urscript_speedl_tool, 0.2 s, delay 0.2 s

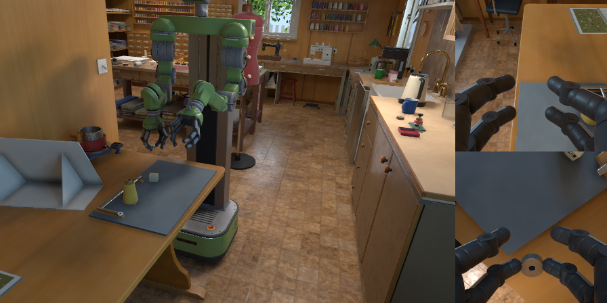R -319 584 1367, 0 100 -1, -80 0 -59, 40, tips 18 -28 147, 18 28 147, -18 19 145, -18 -18 145. L -153 429 1057, -26 57 -78, -95 0 32, 32, tips 18 23 147, 18 -24 147, -18 -24 146, -18 24 147. Base. Camera 706, 2 40 92, 100 -5 0

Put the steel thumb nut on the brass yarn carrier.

speedl(in_tool([-0.070, 0.202, -0.086, 0.01, 0.01, 0.61]), a=5) # right
rq_move(173) # right
set_thumb([0.000, 0.000, 0.000]) # right
set_index([0.000, 0.000, 0.000]) # right
set_middle([0.000, 0.000, 0.000]) # right
set_ring([0.000, 0.000, 0.000]) # right
speedl(in_tool([0.000, 0.000, 0.000, 0.00, 0.00, 0.00]), a=5) # left
rq_move(190) # left
set_thumb([0.000, 0.000, 0.000]) # left
set_index([0.000, 0.000, 0.000]) # left
set_middle([0.000, 0.000, 0.000]) # left
set_ring([0.000, 0.000, 0.000]) # left
set_base([0.000, 0.000, 0.00])
